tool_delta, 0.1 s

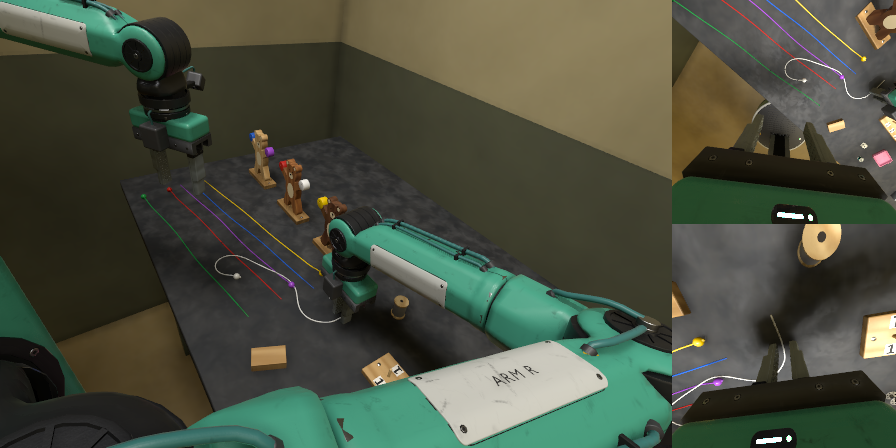R 69 576 462, -1 100 1, 57 1 -82, 17. L -230 346 533, 1 100 0, 93 -1 -37, 60. Camera 596, 6 61 79, 100 -10 0

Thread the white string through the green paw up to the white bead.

R497500505
